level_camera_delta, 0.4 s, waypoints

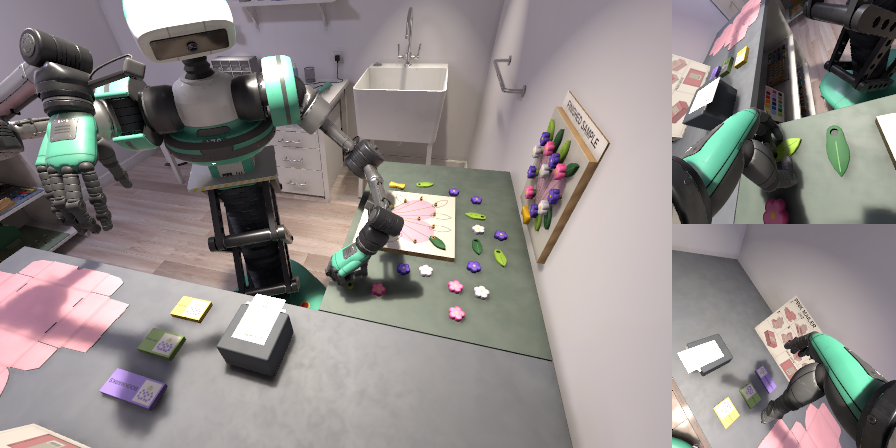R -380 277 408, 0 100 0, 19 0 -98, 96, tips 15 -12 123, 21 106 124, 4 106 125, -13 107 122, -28 104 102. L -9 661 542, 7 100 1, 99 -7 10, 17, tips 17 -25 107, 17 -70 108, 6 -44 74, -10 -40 66, -21 -39 60. Base. Camera 667, -4 65 76, 100 7 0

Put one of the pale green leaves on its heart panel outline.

R500499500500500500500 L499506500500500500493t500497500i500507500m500500500r500500499l500500500 B500500500
